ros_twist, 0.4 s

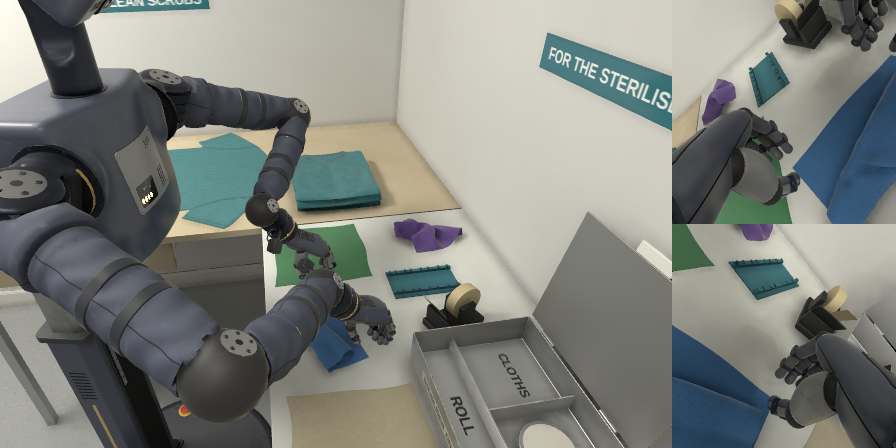R 507 -20 898, 0 1 -100, 82 58 1, 22, tips 15 28 125, 21 65 126, 4 66 125, -13 66 122, -28 68 109. L 384 144 909, 0 0 -100, -97 -23 0, 24, tips 15 -28 124, 21 -66 125, 4 -66 125, -13 -67 121, -27 -69 109. Base. Camera 496 -663 1611, -6 83 -56, 100 6 -1

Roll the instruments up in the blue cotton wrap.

right_twist: {linear: {x: 0.000, y: 0.000, z: -0.006}, angular: {x: 0.00, y: 0.00, z: 0.00}}
right_gripper: {position: 0.022}
right_thumb: {thumb_x: 0.000, thumb_y: 0.000, thumb_z: 0.000}
right_index: {index_x: 0.000, index_y: 0.000, index_z: 0.000}
right_middle: {middle_x: 0.000, middle_y: 0.000, middle_z: 0.000}
right_ring: {ring_x: 0.000, ring_y: 0.000, ring_z: 0.000}
right_little: {little_x: 0.000, little_y: 0.000, little_z: 0.000}
left_twist: {linear: {x: -0.001, y: -0.004, z: -0.008}, angular: {x: 0.00, y: 0.00, z: 0.00}}
left_gripper: {position: 0.024}
left_thumb: {thumb_x: 0.000, thumb_y: 0.000, thumb_z: 0.000}
left_index: {index_x: 0.000, index_y: 0.000, index_z: 0.000}
left_middle: {middle_x: 0.000, middle_y: 0.000, middle_z: 0.000}
left_ring: {ring_x: 0.000, ring_y: 0.000, ring_z: 0.000}
left_little: {little_x: 0.000, little_y: 0.000, little_z: 0.000}
cmd_vel: {linear: {x: 0.000, y: 0.000}, angular: {z: 0.000}}
